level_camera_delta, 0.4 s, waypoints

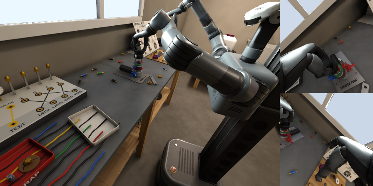R 226 148 1073, 0 100 0, -95 0 31, 96, tips 17 -13 122, 29 106 123, 6 107 125, -18 107 121. L 32 264 838, 1 100 1, 89 0 -45, 28, tips 17 -24 123, 26 -69 125, 6 -69 124, -13 -42 57. Base. Camera 442, 8 57 82, 99 -13 0

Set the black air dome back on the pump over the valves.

R500500500t500500500 L501517501500500500485t501486496i499508498m500507498r500501501 B500500500
